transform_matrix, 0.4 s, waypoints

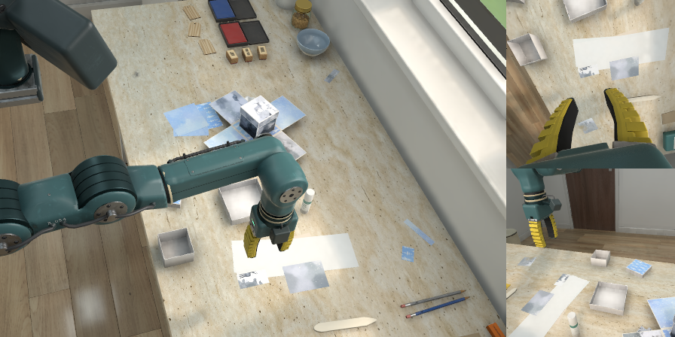R 577 -8 177, 0 0 -100, 100 -1 0, 49. Camera 272 -518 1168, 27 56 -78, 95 -30 11
matrix: 0.015 1.000 -0.001 0.577 1.000 -0.015 0.003 -0.008 0.003 -0.001 -1.000 0.177; gripper: 0.049

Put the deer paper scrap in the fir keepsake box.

matrix: 0.014 1.000 0.001 0.578 1.000 -0.014 0.003 -0.008 0.003 0.001 -1.000 0.078; gripper: 0.048
